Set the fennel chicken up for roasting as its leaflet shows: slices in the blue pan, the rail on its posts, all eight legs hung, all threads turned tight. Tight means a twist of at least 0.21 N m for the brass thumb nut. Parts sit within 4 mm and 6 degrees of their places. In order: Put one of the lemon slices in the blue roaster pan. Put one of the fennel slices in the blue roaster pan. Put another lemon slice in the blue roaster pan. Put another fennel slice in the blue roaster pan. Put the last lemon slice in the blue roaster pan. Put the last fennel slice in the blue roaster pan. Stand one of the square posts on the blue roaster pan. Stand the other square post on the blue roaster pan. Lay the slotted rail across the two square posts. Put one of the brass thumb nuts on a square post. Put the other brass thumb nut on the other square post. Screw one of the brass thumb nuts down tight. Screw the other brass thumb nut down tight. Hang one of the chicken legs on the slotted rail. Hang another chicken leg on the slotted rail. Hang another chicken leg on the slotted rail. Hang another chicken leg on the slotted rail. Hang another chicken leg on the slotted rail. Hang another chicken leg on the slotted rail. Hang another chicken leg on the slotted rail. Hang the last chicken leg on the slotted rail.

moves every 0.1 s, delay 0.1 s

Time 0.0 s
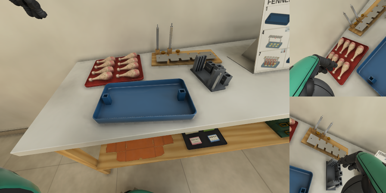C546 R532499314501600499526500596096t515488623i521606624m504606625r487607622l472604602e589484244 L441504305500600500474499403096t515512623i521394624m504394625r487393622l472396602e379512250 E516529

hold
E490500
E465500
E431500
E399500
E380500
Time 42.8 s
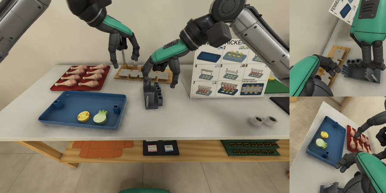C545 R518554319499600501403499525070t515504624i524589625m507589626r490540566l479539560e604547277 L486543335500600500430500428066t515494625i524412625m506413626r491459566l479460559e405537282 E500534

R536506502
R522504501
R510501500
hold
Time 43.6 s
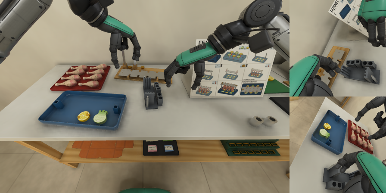C545 R534557320500600500403500524070t515504624i524589625m507589626r490540566l479539560e613548268 L486543335500600500430500428066t515494625i524412625m506413626r491459566l479460559e405537282 E500534

R500501500
hold
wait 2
B500499500
B501495500
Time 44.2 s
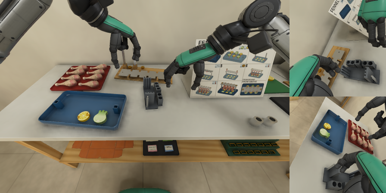C545 R534557320500600500403500524070t515504624i524589625m507589626r490540566l479539560e613548268 L486543335500600500430500428066t515494625i524412625m506413626r491459566l479460559e405537282 E500534

B502489500
B504483500
L503500500 B505477500
B506471500
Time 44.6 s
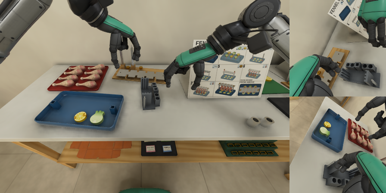C545 R534557320500600501403500524070t515504624i524589625m507589626r490540566l479539560e613548268 L486543335501600500430500428066t515494625i524412625m506413626r491459566l479460559e404537282 E500534

B507466500
B508461500
B509455500
B510450500
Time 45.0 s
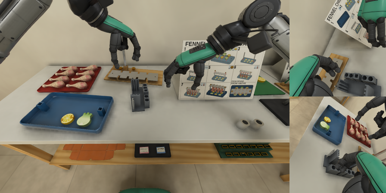C545 R534557320500600500403500524070t515504624i524589625m507589626r490540566l479539560e612548268 L486543335501600500430500428066t515494625i524412625m506413626r491459566l479460559e403537281 E500534

B511446500
B512442500
B513438500
B513435500
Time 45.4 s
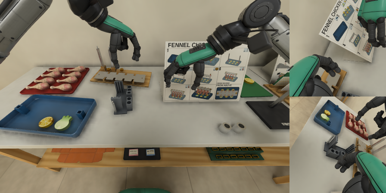C545 R534557320500600500403500524070t515504624i524589625m507589626r490540566l479539560e610548268 L486543335501600500430500428066t515494625i524412625m506413626r491459566l479460559e402537281 E500534

B514432500
B515429501
B515426501
B515425500
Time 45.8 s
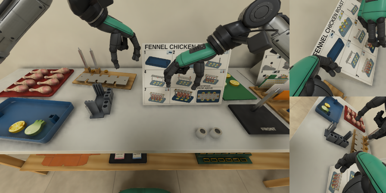C545 R534557320500600500403500524070t515504624i524589625m507589626r490540566l479539560e610548267 L486543335501600500430500428066t515494625i524412625m506413626r491459566l479460559e402537281 E500534

B515424500
B516424500
B516423500
B516424500
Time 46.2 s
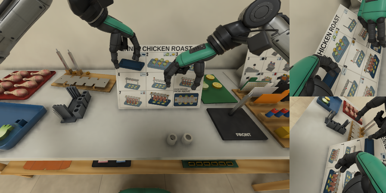C545 R534557320500600500403500524070t515504624i524589625m507589626r490540566l479539560e609548267 L486543335500600500430500428066t515494625i524412625m506413626r491459566l479460559e401537281 E500534

B515424500
B515426500
B515427500
B514430500
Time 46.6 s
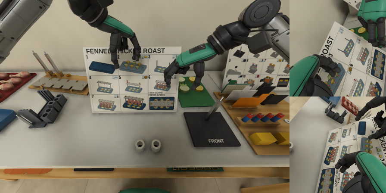C545 R534557320500600500403500524070t515504624i524589625m507589626r490540566l479539560e609548267 L486543335500600500430500428066t515494625i524412625m506413626r491459566l479460559e401537281 E500534

B513432500
B513435500
B513438500
B512443500
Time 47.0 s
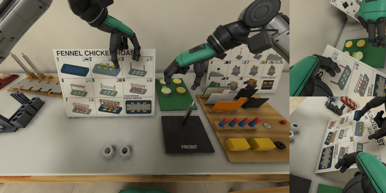C545 R534557320500600500403500524070t515504624i524589625m507589626r490540566l479539560e610548268 L486543335500600500430500428066t515494625i524412625m506413626r491459566l479460559e402537281 E500534

B511447501
B510452501
B509456500
B508462499
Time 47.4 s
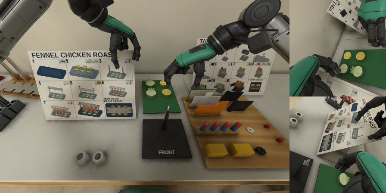C545 R534557320500600500403500524070t515504624i524589625m507589626r490540566l479539560e611548268 L486543335500600500430500428066t515494625i524412625m506413626r491459566l479460559e403537281 E500534

B507467500
B505473500
B504478500
B503484500
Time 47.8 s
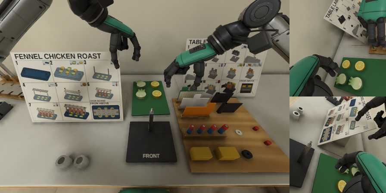C545 R534557320500600500403500524070t515504624i524589625m507589626r490540566l479539560e612548268 L486543335500600500430500428066t515494625i524412625m506413626r491459566l479460559e404537281 E500534

B502490500
hold
hold
hold
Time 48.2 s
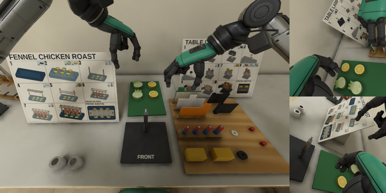C545 R534557320500600500403500524070t515504624i524589625m507589626r490540566l479539560e613548268 L486543335500600500430500428066t515494625i524412625m506413626r491459566l479460559e405537282 E500534

hold
hold
hold
hold
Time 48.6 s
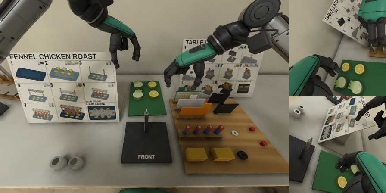C545 R534557320500600500403500524070t515504624i524589625m507589626r490540566l479539560e613548268 L486543335500600500430500428066t515494625i524412625m506413626r491459566l479460559e405537282 E500534

hold
R508493499 L504507506500496500500
R519485498500501500500 L510516514500492500500
R531475498 L516526524500487500500
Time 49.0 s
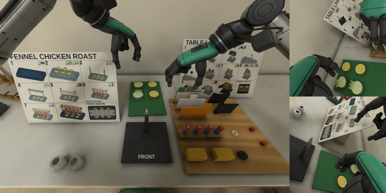C545 R536555320500600500403500524070t515504624i524589625m507589626r490540566l479539560e614547268 L488545336500600500433500426066t515494625i524412625m506413626r491459566l479460559e406537282 E500534

R538470497500501500500 L520532531500484500500
R534472498500501500500 L523537534500482500500
R525480498499501500500 L523538534500481500500
R513490499 L523538534501481500500
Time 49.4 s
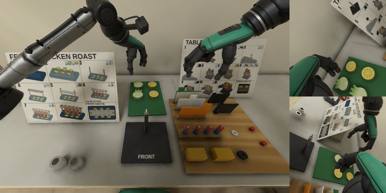C545 R549545319500600501403499526070t515504624i524589625m507589626r490540566l479539560e618543263 L496558349500600499451499413066t515494625i524412625m506413626r491459566l479460559e414541287 E500534

L522538535501481500500
L523538535501481500500
L523538535501481501500
L523538534501481501500e544504508
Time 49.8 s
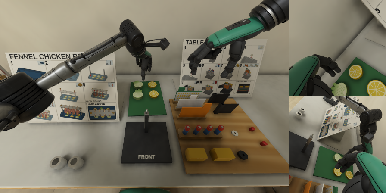C545 R552543319500600500404500526070t515504624i524589625m507589626r490540566l479539560e619542262 L505574363500600499476499403066t515494625i524412625m506413626r491459566l479460559e428545292 E500534

L522536532501482500500
L518529527502485500500
L513521519501489500500
R500499499 L506510510501494500500
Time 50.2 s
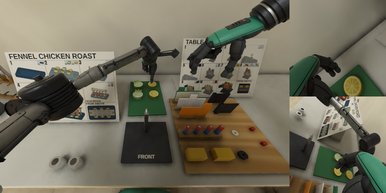C545 R551543318500600500404500526070t515504624i524589625m507589626r490540566l479539560e618542262 L513587375500600499498499400066t515494625i524412625m506413626r491459566l479460559e446546294 E500534

L502503504
hold
hold
L500508500
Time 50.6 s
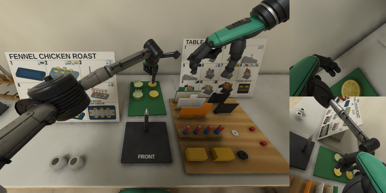C545 R552543318500600500404500526070t515504624i524589625m507589626r490540566l479539560e619542262 L514589377500600500502500400066t515494625i524412625m506413626r491459566l479460559e451546294 E500534

L500517500
L500524499
L501525499t500498500i500503500m500503500
L501520499t500493500i500505500m500505500
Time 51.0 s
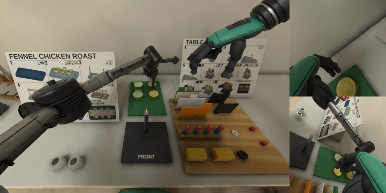C545 R552543318500600500404500526070t515504624i524589625m507589626r490540566l479539560e619542262 L514596377500600500501500400066t515494625i524412625m506413626r491459566l479460559e451549293 E500534

L500514500t500496500m500505500
L500506500t500497500i500505500m500505500
Lt500497500i500505500m500505500
hold
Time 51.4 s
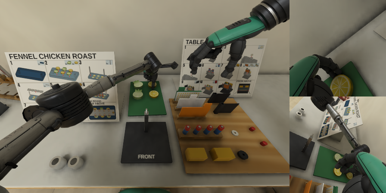C545 R552543318500600500404500526070t515504624i524589625m507589626r490540566l479539560e619542262 L514601377500600500501500400056t515489625i524418625m506418626r491459566l479460559e452552293 E500534

Lt500496500m500502500
Lt500497500i500502500m500503500r500500499
Lt501491499i500505500m500506499r500500497l500500498
L499499500t501487498i499508499m500509498
L499490499t501490498r499500497l501500497
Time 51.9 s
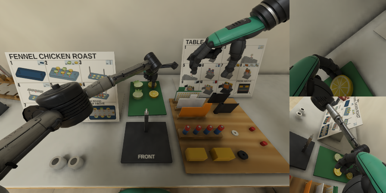C545 R552543318500600500404500526070t515504624i524589625m507589626r490540566l479539560e619542262 L514601377500600500501500400047t515484625i524422626m506422625r491459565l479460559e452552293 E500534

L498478496500502500500t500494499m500505499r499500497
L493467486501508500500t500497500i500503500m500503500l500500498e473489503
L486461475500514500500t500499500m500502500r500500497l500500498
L482458468500518500500r500499498l500499498
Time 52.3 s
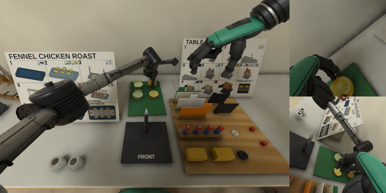C545 R552543318500600500404500526070t515504624i524589625m507589626r490540566l479539560e618542262 L513594374500600501497501400039t515480624i523426625m506427625r490460562l479460556e447550293 E500534

R498501500 L481458465499519499500t500498500r500499499l500499500
R491505505 L481459464499520500500t500498500i500502500m500501500r500500501l500500501
R482511510 L480459464499520500500t500498500r500500502l500501502
R470518517 L479459464499520500500t500498500i500501500r500500503l501501502e463487489
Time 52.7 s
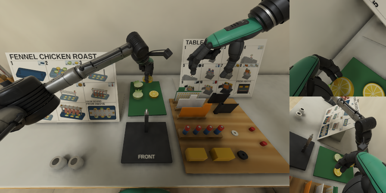C545 R550544319500600500404500526070t515504624i524589625m507589626r490540566l479539560e618543263 L506577361500600501472501404041t515483624i523426625m506427625r490459560l478459555e428547291 E500534

R462524522 L478461464499521500500
R457528525 L475465462499522500500r500500502l501500502
R456529525 L470471460499524500500
R456528525 L465479460500525500500l500500501
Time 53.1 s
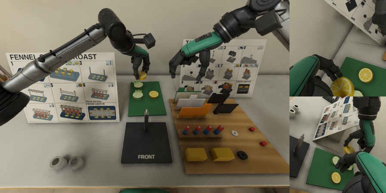C545 R536553328500600499403500526070t515504624i524589625m507589626r490540566l479539560e610547272 L497562346500600501445501416042t515484625i524426625m506427625r490459563l479460557e413543286 E500534

R456528525e471507522 L462486460500525500500m500501500r500500501
R456529524 L460493460499525500500
R456530524 L458497462499525500500t500498500
R458532523 L456499468499526500500
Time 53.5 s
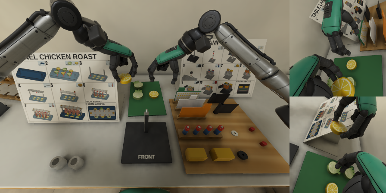C545 R518565338500600499403500526070t515504624i524589625m507589626r490540566l479539560e597550282 L482556329500600501420501440042t515484625i524426625m506427625r490459564l479460558e397544275 E500534

R460533523 L455499476499527500500
R461535522501501500500 L455499486499528500500l500500501
R463535521 L456500494499527500500e489498485
R471529517 L462500499499523500500
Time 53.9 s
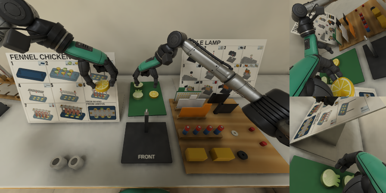C545 R502579347500600499404501526070t515504624i524589625m507589626r490540566l479539560e583554288 L464556319500600501404500473043t515484625i524426625m506427625r490459565l479461558e387545262 E500534

R480520512 L470499500499518500500
R490510507 L484499500499511500500
R496503502
hold
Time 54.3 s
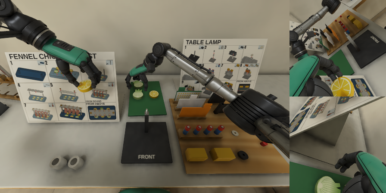C545 R493587352501600499404501527070t515504624i524589625m507589626r490540566l479539560e573556290 L452556318501600500400501498043t515484625i524426625m506427625r490459565l478461559e385544260 E500534

L500499500
R501500500
hold
hold
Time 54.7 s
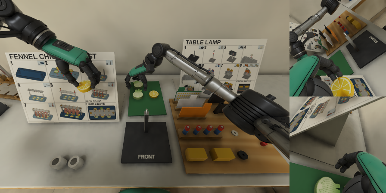C545 R492588353500600500404500527070t515504624i524589625m507589626r490540566l479539560e573556290 L452556318500600500400500500043t515484625i524426625m506427625r490459565l478461559e386544260 E500534

R501499500
hold
hold
hold
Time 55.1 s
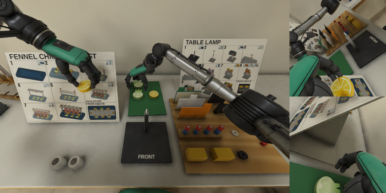C545 R492588353500600500404500527070t515504624i524589625m507589626r490540566l479539560e573556290 L452556318500600500400500500043t515484625i524426625m506427625r490459565l478461559e386544260 E500534

R501508500500499500500
R501516500500498500500
R501524499500497500500
R501525499500497500500t500502500i500497500m500497500
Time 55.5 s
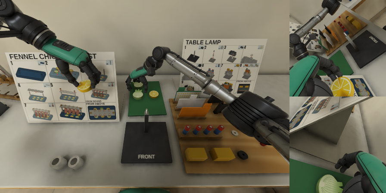C545 R493592353500600500403500525070t515504624i524589625m507589626r490540566l479539560e573558290 L452556318500600500400500500043t515484625i524426625m506427625r490459565l478461559e386544260 E500534

R501521499500498500500t500508500i500491500m500492500
R501513500500499500500t500512500i500488500m500488500e501502499
R500506500t500511500i500490500m500490500
Rt500499500i500495500m500498500
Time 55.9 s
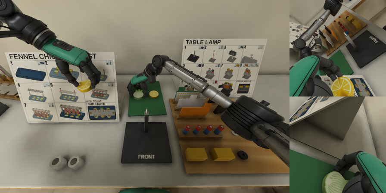C545 R493599352500600500403500523055t515511625i524581625m507582626r490540566l479539560e573561289 L452556318500600500400500500043t515484625i524426625m506427625r490459565l478461559e386544260 E500534

Rt500502500i500499500m500499499
R501501500t500508500i500498500m500497499r500500498l500500498
Rt501513499i499497500m500495499r500500497
Ri499496499r500500497l501500497
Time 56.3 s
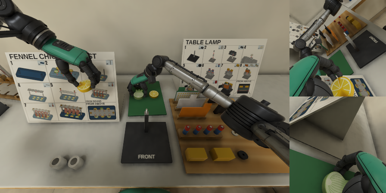C545 R493600353500600500403500523052t515511625i524578626m507580625r490540565l479539559e573560289 L452556318500600500400500500043t515484625i524426625m506427625r490459565l478461559e386544260 E500534

Rt500512499i499494499m499493499r500500497
Ri500493499m499492499r500500497l501500498
R500497500r500500497l500500498
R500488499t500512499m500493499r500500497l500500498
R503478495
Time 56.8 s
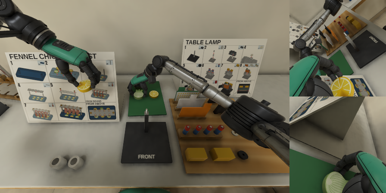C545 R493599353500600500403500523050t515513625i524577625m506579625r490540561l479540556e573560289 L452556318500600500400500500043t515484625i524426625m506427625r490459565l478461559e386544260 E500534

R509469486r500501497l500501498
R516465477500501500500
R521464472500502500500
R522464469r499501499l500501498
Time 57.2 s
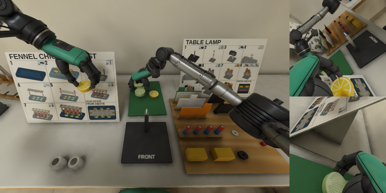C545 R496590349500600500403500523050t515513625i524577625m506579626r491540558l479540553e579558288 L452556318500600499400500500043t515484625i524426625m506427625r490459565l478461559e386544260 E500534

R522464468499501500500
R522464468499502500500e529488489
R522465468r500501499e528487488
R522465468500501500500
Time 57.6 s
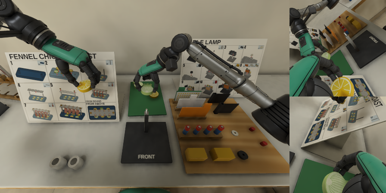C545 R504576336500600500403500525050t515513625i524577625m506579626r490541557l478541551e592555284 L452556318500600499400500500043t515484625i524426625m506427625r490459565l478461559e386544260 E500534

R522465469499501500500
R520468472499502500500
R515475478
R510484485
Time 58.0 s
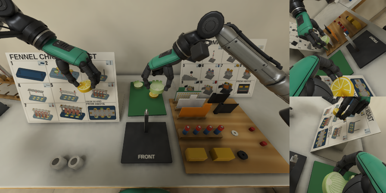C545 R514561322500600501404500528050t515513625i524577625m506579626r490542556l478541551e602550279 L452556318500600500400500500042t515484625i524426625m506427625r490459565l478461559e385544260 E500534

hold
hold
hold
R500499500
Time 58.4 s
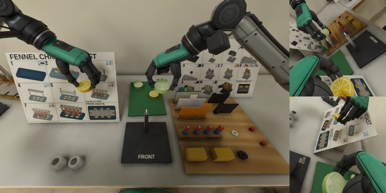C545 R517557319500600500404500528050t515513625i524577625m506579626r490542556l478541551e604549277 L452556318500600500400500500042t515484625i524426625m506427625r490459565l478461559e385544260 E500534

hold
R500498499
hold
hold
